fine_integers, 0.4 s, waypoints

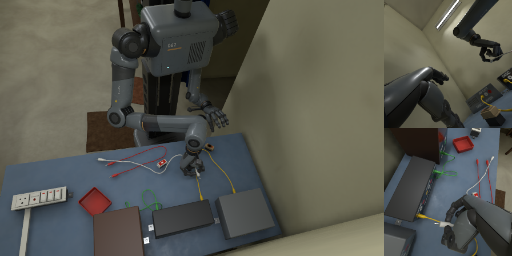R 536 -87 147, 45 48 -75, -31 -70 -64, 1, tips 18 31 108, 24 53 109, 6 45 63, -14 43 56. L 336 133 98, 94 0 -35, -35 0 -94, 96, tips 17 13 122, 29 -106 123, 6 -107 125, -18 -107 121. Base. Camera 791 -381 1049, -44 34 -83, 41 90 15
53589,-8697,14716,-23906,6119,-4515,89,1759,3138,10755,2444,5258,10856,560,4496,6311,-1354,4265,5650,33624,13284,9839,-14631,14694,-10148,9600,1687,1266,12195,2906,-10602,12347,560,-10696,12458,-1799,-10700,12100,0,0,0

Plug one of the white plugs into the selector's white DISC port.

53685,-8935,6413,-24121,8286,-3468,0,1942,4341,10256,2344,4103,10050,560,4477,6353,-1335,4187,5605,33614,13301,9826,-14627,14695,-10155,9600,1684,1262,12196,2905,-10594,12350,560,-10686,12460,-1799,-10704,12098,-7,0,-1
